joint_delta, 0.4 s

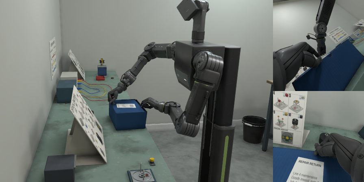R joints 80 76 -116 118 19 -25 112, 469 -252 115, 11 52 -85, 98 -22 -1, 0, tips 26 53 94, 17 29 99, 5 37 57, -8 34 51, -18 33 46. L joints 16 5 -96 98 -77 -64 90, 289 -204 107, 70 -46 -55, -47 29 -83, 0, tips 16 -43 98, 13 -53 106, 6 -37 62, -8 -34 56, -18 -33 50. Torso joints 778. Base. Camera 633 1399 655, -18 -95 -26, -98 18 2

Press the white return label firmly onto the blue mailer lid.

R502501499497505503496500t491505497i504486491m500500497r500500497l500501497 L501494499478500503511539t508551506i500500500m500500500r500500500l500500500 B500500500
